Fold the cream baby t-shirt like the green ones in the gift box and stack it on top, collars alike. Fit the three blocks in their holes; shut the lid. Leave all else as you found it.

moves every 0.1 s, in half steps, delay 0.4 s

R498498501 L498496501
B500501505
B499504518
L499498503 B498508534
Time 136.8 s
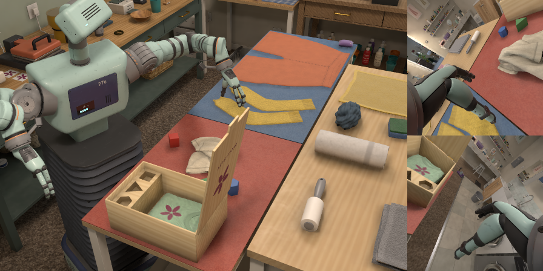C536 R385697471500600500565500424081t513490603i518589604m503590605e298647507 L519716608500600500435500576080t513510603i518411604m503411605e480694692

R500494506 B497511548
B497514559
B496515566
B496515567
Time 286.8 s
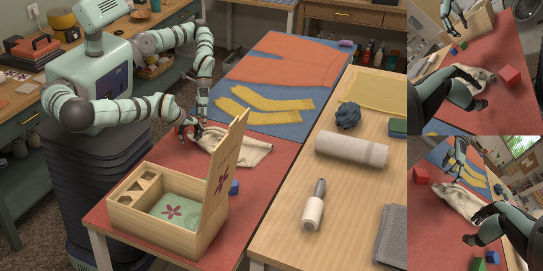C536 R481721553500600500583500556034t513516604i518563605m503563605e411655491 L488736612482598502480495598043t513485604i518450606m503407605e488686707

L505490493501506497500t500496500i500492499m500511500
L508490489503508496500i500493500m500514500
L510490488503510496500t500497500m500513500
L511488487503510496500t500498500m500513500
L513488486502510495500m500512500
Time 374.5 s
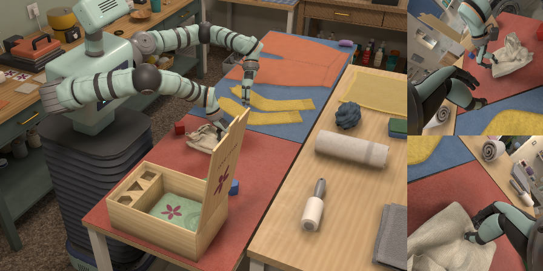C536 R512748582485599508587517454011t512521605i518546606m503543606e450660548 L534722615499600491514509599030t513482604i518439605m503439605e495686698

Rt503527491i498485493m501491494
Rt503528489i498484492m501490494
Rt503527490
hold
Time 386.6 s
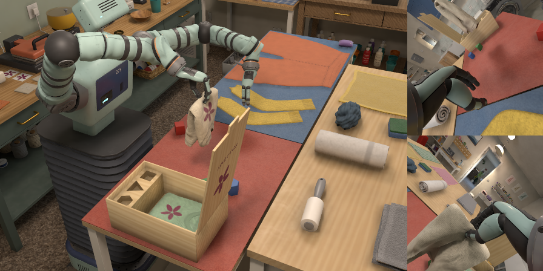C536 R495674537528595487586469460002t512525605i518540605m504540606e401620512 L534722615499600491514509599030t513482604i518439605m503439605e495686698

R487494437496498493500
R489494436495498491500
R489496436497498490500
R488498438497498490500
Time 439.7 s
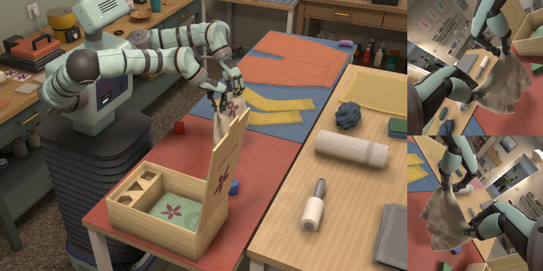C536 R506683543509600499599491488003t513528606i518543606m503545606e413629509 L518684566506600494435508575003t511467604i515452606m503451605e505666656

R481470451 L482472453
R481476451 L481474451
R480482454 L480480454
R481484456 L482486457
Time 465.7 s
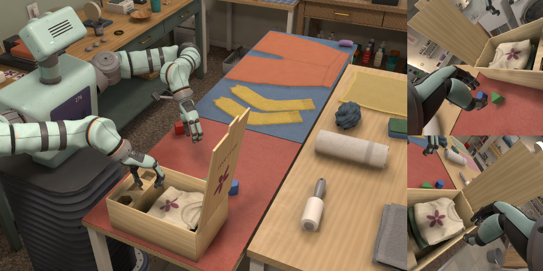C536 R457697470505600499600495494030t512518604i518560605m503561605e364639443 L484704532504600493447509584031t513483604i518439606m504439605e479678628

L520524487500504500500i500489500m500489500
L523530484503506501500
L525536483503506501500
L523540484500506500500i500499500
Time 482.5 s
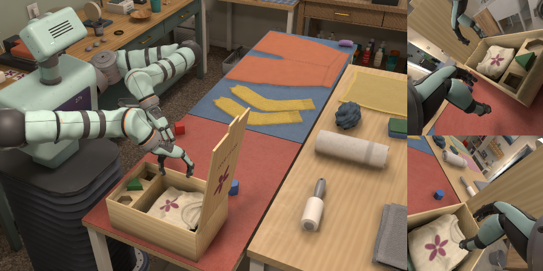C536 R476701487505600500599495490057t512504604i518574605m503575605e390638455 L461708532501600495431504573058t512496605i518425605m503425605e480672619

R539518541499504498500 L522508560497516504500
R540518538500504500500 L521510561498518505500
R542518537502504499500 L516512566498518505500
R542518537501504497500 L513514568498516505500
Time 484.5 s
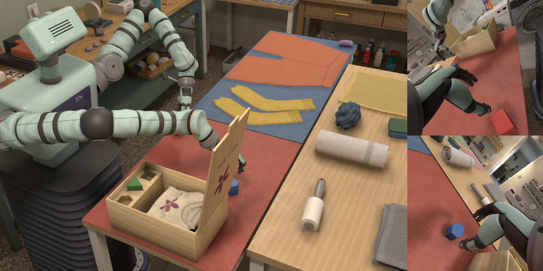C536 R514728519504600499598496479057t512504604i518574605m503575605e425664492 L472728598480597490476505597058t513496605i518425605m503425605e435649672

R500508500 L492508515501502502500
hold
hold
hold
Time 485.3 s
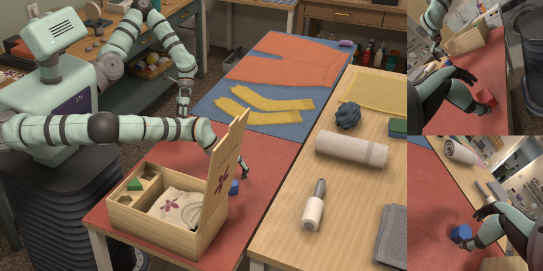C536 R516734521504600499598496479057t512504604i518574605m503575605e426669495 L469734607477597491481504598058t513496605i518425605m503425605e433650673

hold
R495496498
L497498499
hold
R497504499 L497504499
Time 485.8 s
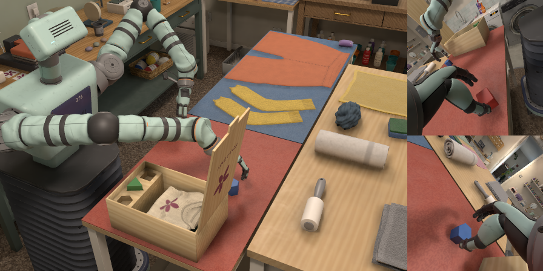C536 R516734520504600499598496479057t512504604i518574605m503575605e426669495 L469734607477597492481504598058t513496605i518425605m503425605e433650673

R496510497 L496510497
R498516496 L496514497
R498518496 L496518497
R496520497 L496520497
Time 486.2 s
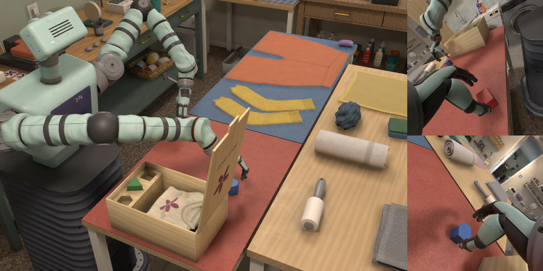C536 R516735520504600499598496479057t512504604i518574605m503575605e426669495 L469735607477597492481504598058t513496605i518425605m503425605e433651673

R496520497 L495520498500500500500
R497516499500502500500 L496516500
R497512499 L497510499
L496504497
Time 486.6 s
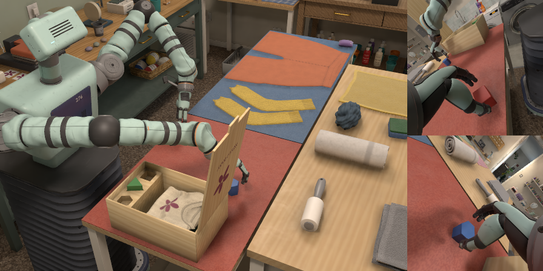C536 R516739520504600499598496479057t512504604i518574605m503575605e426672495 L469739606477597491481504598058t513496605i518425605m503425605e436653673

hold
R496496497499500498500
hold
hold
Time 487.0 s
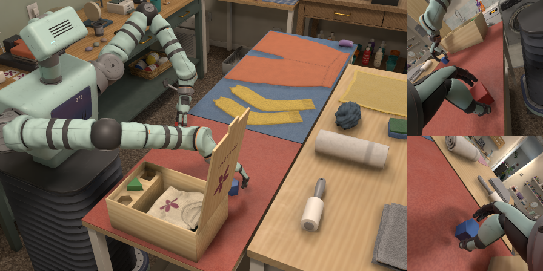C536 R516743520504600499597496478057t512504604i518574605m503575605e427675496 L468743606477597491481504598058t513496605i518425605m503425605e437655673

Rt500503500i500496500m500497500 Lt500497500i500504500m500503500
Rt500506500i500494500m500495500 Lt500495500i500506500m500505500
hold
R496496500t500505500i500494500m500495500 Lt500495500i500506500m500505500
Rt500504500i500495500m500495500 Lt500496500i500505500m500505500
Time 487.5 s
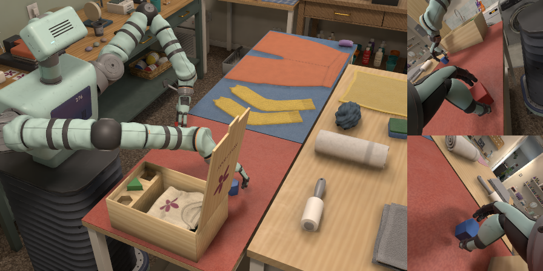C536 R516743519505600499597495478057t512505604i518574605m503574605e427675496 L468743606477597491481504598057t513496605i518426605m503426605e437655673

Rt500504500i500495500m500495500 Lt500496500i500505500m500505500
Rt500504500i500495500m500495500 Lt500496500i500505500m500505500
Rt500504500i500496500m500495500 Lt500496500i500505500m500505500
Rt500504500i500496500m500495500 Lt500496500i500504500m500505500
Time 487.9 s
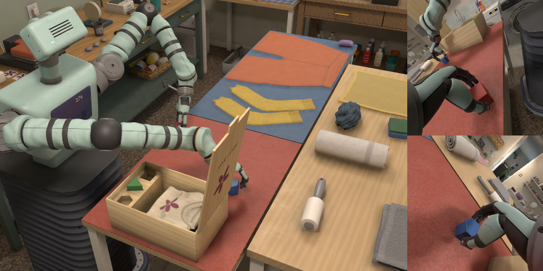C536 R516742519505600499597495478044t513511604i518566605m503568605e427675496 L468743606477597491481504598045t513490605i518433605m503432605e437655673

Rt500499500i500501500m500495500 Lt500496500i500504500m500505500
Rt500501500i500499500m501500500 Lt500501500i500499500m500505500
Rt501506499i500497500 Lt500499500i499500500m500501500
Rt501510498i499495499m500499499 Lt500494499i500503499
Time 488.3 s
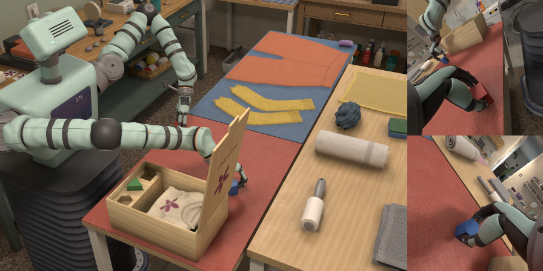C536 R516742519504600499597495478036t512514605i518562605m503563605e427675496 L468743606477597491481504598035t513486605i518439605m503438605e437655673

Lt500489498i500505499m500501499
Rt500508499i499494499m500496499 Lt500490498
Li500505500m500504499
Lt501492499
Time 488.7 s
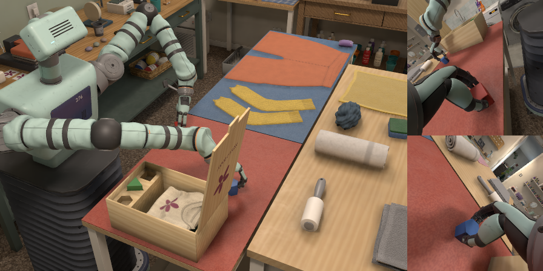C536 R516742519504600499597495478035t513515604i518562605m504563605e427675496 L468743606477597491481504598034t513486605i518439605m503440606e437655673

Li499506499
hold
hold
hold
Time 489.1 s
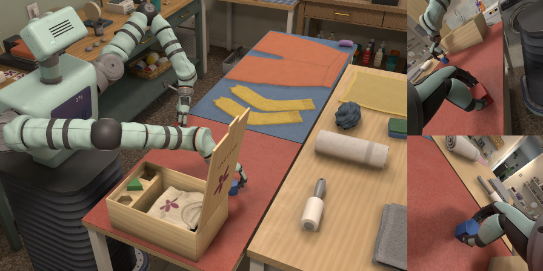C536 R516743519504600499597495478034t513515604i517561605m504562605e427675496 L468743606477597491481504598032t513484604i518439605m503439605e437655673

hold
hold
hold
R496488500 L497490499
R496480500 L497484499
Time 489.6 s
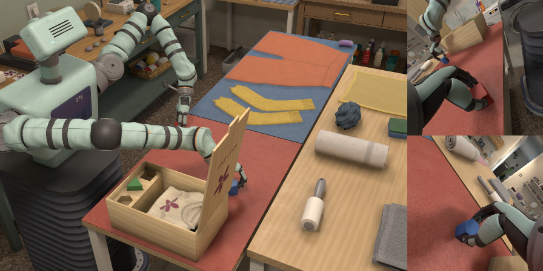C536 R516742519504600499597495478034t513515604i517561605m504562605e427675496 L468743606477597491481504598032t513485604i517440605m503440605e437655673

R495474498 L497480499
R495472498 L497478499
R495470498 L499476498
R496470500 L499476498
R494470501 L499476498
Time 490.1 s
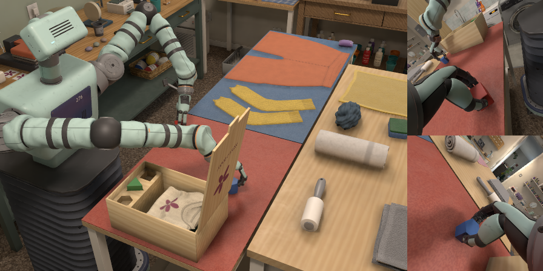C536 R516740520505600499597495478034t513515604i517561605m504562605e426673495 L468740606477597491481504598032t513485604i517440605m503440605e436653673

R494468501 L498476496
R494464501e497480504 L498474496
R493462499 L496474497
R491460500500498500500 L497474495498502501500
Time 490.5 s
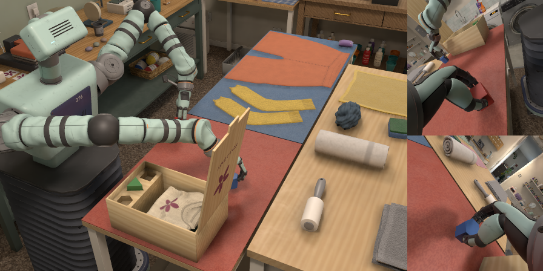C536 R516734520505600499597495478034t513515604i517561605m504562605e426669494 L469736606477597491481504598032t513485604i517440605m503440605e434651673

R487460500500494500500 L498474492
R480456497500494500500 L499472489500504500500
R473454496500494500500 L500472487
R469454496501492502500 L500472482500504500500
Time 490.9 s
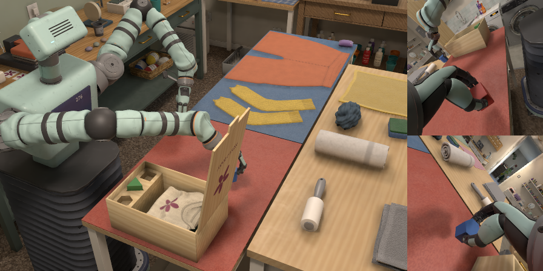C536 R515726520505600499598495479034t513515604i517561605m504562605e425664493 L469731605477597491481504598032t513485604i517440605m503440605e432650673

R463452494501492502500 L497474481500506500500
R460458492500492500500 L498474479500506500500
R460464492500492500500e477464474 L499474476500506500500
R461472491500492500500e478470475 L498478474499506498500
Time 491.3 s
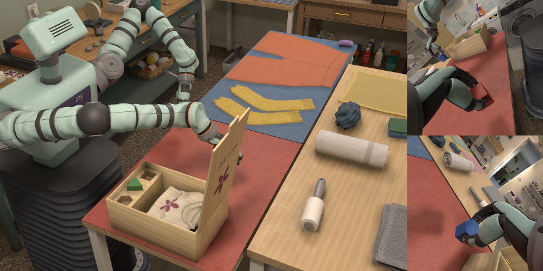C536 R510717519504600499599495484034t513515604i517561605m504562605e421656488 L469725602476597492484504599032t513485604i517440605m503440605e432649673

R462480488500490500500e478478471 L498480474499506498500
R460486487501488502500 L497478472500508500500
R459488485501488502500 L498478470500510500500t499491499m501503499
R457488482500488500500 L499480467500510500500
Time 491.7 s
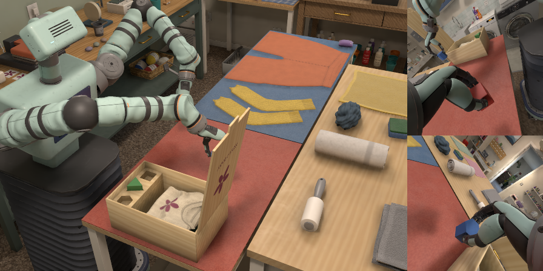C536 R502710518505600499599495490034t513515604i517561605m504562605e416647481 L469721598476597493488504599032t513485604i517440605m503440605e434651673

R454488481500488500500 L498482465500508500500
R454490481501486502500 L495482464500508500500
R456492480501486502500 L495482464498508501500
R471494488 L497488477497506499500
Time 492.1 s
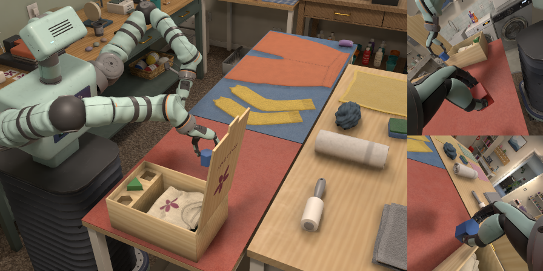C536 R494708515505600500600495499034t513515604i517561605m504562605e410643473 L469717591476597495495504600032t512485604i517440605m503440605e439654672

L496494493499502498500
Rt500509499i501495499m499498500 Lt502491499
R497496499
L497498499
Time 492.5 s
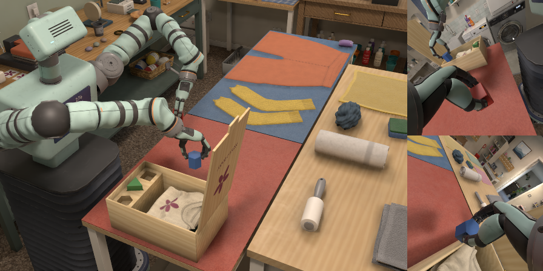C536 R486707511505600501600495508034t513515604i517561605m504562605e404642465 L469714584475597496501505600032t512485605i517440605m504440605e445659670

hold
hold
R496498497
hold
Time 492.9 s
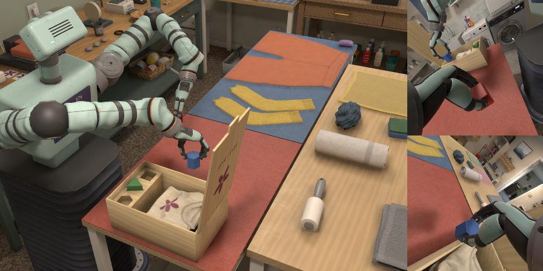C536 R486706511504600500600496507034t512515604i518561605m503562605e404642465 L469714585476597496501505600032t513485605i517440605m504440605e445659670

R497496499
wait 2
R477496490500494500500 L495490482500504500500
R458494479500488500500 L496486466500508500500
R449494475500486500500 L495484460500510500500
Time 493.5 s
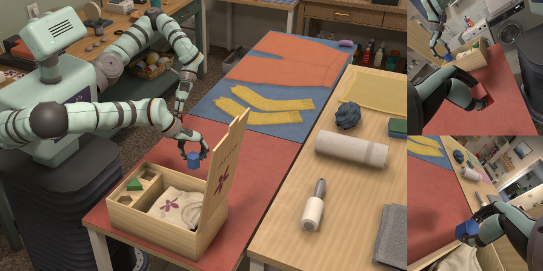C536 R486706511504600501600496507034t512515604i518561605m503562605e404642465 L469714584476597496501505600032t513485605i517440605m504440605e445659670

R449494475500486500500 L495486460500510500500
R450494477500486500500 L494486463500508500500
R450496477500488500500 L493488465500508500500e535516473
R450496477500488500500 L494490467499508498500
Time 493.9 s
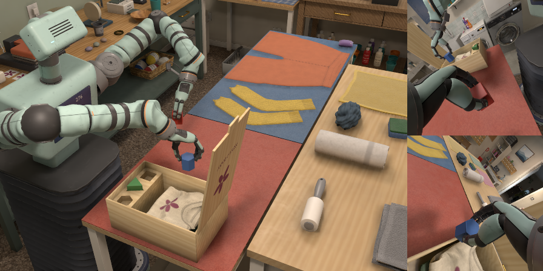C536 R479706508504600501599495514034t512515604i518561605m503562605e398641459 L469712579475597497506505600032t513485605i517440605m504440605e451663668

R448496478500486500500 L493490470499508498500
R445498477501486502500 L493492470500508500500
R443500473499486503500e449504470 L493492470500506500500
R441502472498486501500e449506475 L494492471500506500500
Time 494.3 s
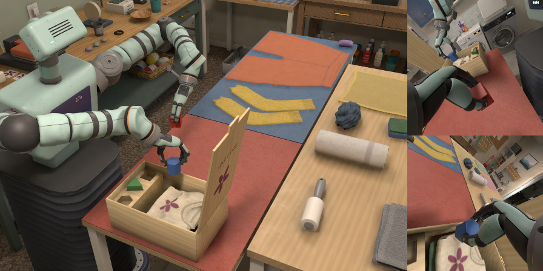C536 R468705502505600501597495524034t512515604i518561605m503562605e388642451 L468710571475597499512505599032t513485605i517440605m504440605e458667662

R441500474500488500500 L493492474500506500500
R443500473501488502500 L492492475499506498500
R446502474501488502500 L492492477499506498500
R450502478500488500500 L495492478500506500500
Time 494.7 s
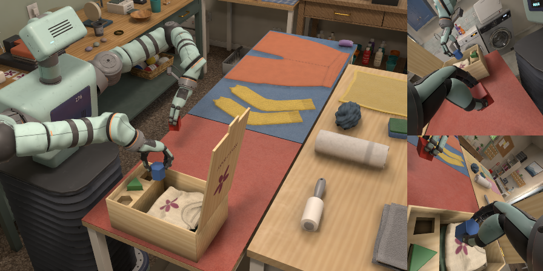C536 R457706497505600501594495534034t512515604i518561605m503562605e376643444 L467709565475597500518504598032t513485605i517440605m504440605e464670657

R454504481500488500500 L495494478500506500500
R459504483499490503500 L495496478500506500500
R468504485499490503500 L494496480500504500500
R474504489500490500500 L495496482500504500500
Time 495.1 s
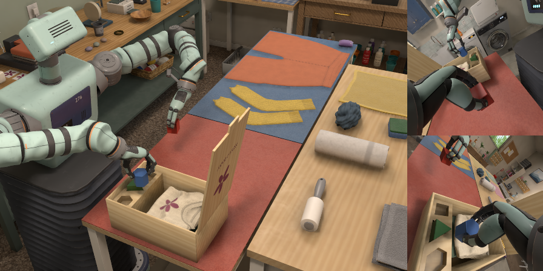C536 R445707491505600502590495543034t512515604i518561605m503562605e364646439 L466708559475597501522504597032t513485605i517440605m504440605e468672652

R477504491500490500500 L495496482500504500500
R481506494 L493496483499504498500
R487508496501496502500 L494496485499504498500
R490514498t502508499m500496499 L495498487500504500500
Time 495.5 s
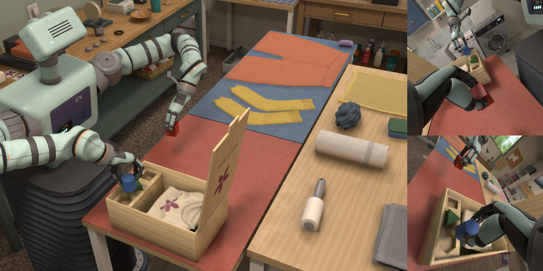C536 R438708488504600502587495550034t512515604i518561605m503562605e355649437 L466708555475597503526504596032t513485605i517440605m504440605e471673647

R493522499 L495498487500504500500
R495526498 L497496486500504500500
R495522498 L496496488
R496512500
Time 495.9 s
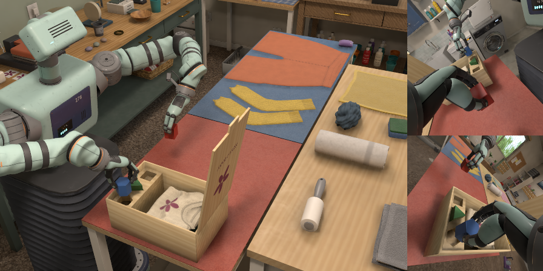C536 R435711487504600503585495553034t512515604i518561605m503562605e353651436 L465708551476597503529504596032t513485605i517440605m504440605e474674643

R496502502 L497498499
hold
hold
Rt499508499i499495499m500497499
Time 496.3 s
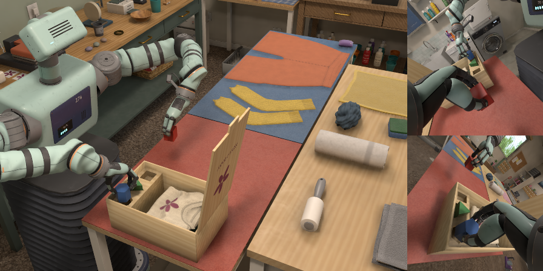C536 R434716486504600503585496553034t513515604i518561605m503562605e353653435 L465708548476597504531504595032t513485605i517440605m504440605e475675640

hold
R499498503
R500498504
R500496504
hold
